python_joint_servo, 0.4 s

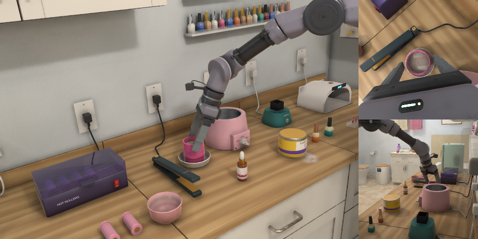R joints 57 85 40 10 41 -55, 466 -576 80, 37 -19 -91, -46 -89 0, 92. Torso joints 272. Camera 1016 261 553, -48 -80 -36, -84 54 -8
arm.servo_j([0.996, 1.481, 0.694, 0.170, 0.722, -0.959])
arm.gripper.move(0.092)
torso.move(0.272)

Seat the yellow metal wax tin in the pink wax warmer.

arm.servo_j([0.997, 1.438, 0.740, 0.174, 0.721, -0.967])
arm.gripper.move(0.110)
